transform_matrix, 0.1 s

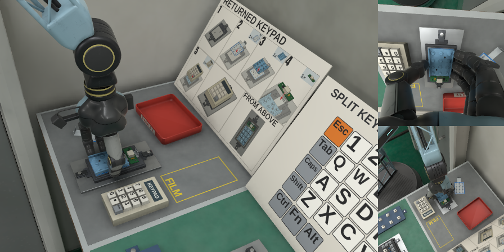R 614 0 39, 1 1 -100, 47 88 2, 54, tips 0 -41 176, 30 37 178, 0 37 178, -30 37 178. Camera 178 -491 661, 65 42 -64, 57 -82 5
matrix: -0.884 0.467 0.015 0.614 0.467 0.884 0.013 0.000 -0.007 0.018 -1.000 0.039; gripper: 0.054; thumb: 0.000 -0.041 0.176; index: 0.030 0.037 0.178; middle: 0.000 0.037 0.178; ring: -0.030 0.037 0.178

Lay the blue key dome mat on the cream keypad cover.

matrix: -0.884 0.467 0.016 0.611 0.467 0.884 0.013 -0.006 -0.008 0.019 -1.000 0.059; gripper: 0.040; thumb: 0.000 -0.035 0.175; index: 0.030 0.034 0.177; middle: 0.000 0.033 0.177; ring: -0.030 0.033 0.177
